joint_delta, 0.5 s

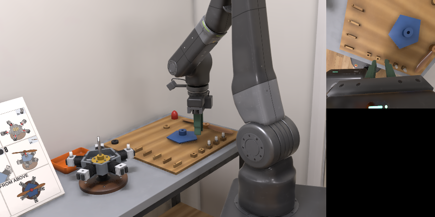R joints 33 19 114 1 48 -36, 298 -227 905, 0 1 -100, 5 -100 -1, 24. Torso joints 405. Base. Camera -26 988 1424, 32 -89 -33, -94 -32 -6

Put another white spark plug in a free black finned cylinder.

R561524516492460454500 B500500500
